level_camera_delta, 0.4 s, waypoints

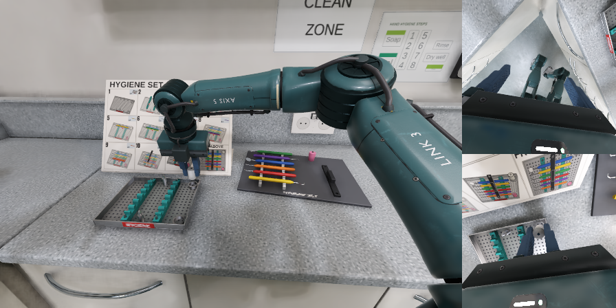R -107 278 429, 2 97 25, 100 -1 -7, 21. L -321 173 82, 0 100 0, 80 0 60, 110. Base. Head -19 28. Camera 1218, 0 47 88, 100 0 0

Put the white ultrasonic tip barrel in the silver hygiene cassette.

R499509500500500500480 L500500500 B500500500
